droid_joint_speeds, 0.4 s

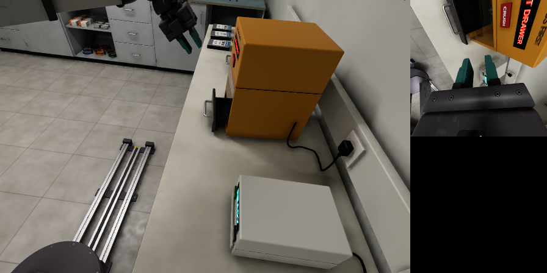R joints 41 128 128 -26 -65 -40, 560 -533 1174, 6 -58 -81, 8 -81 59, 26. Torso joints 853. Camera -90 -631 1441, 70 4 -71, 12 -99 7

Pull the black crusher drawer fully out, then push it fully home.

[0.00, 0.000, 0.000, 0.00, 0.00, 0.00, 0.72, -0.076]
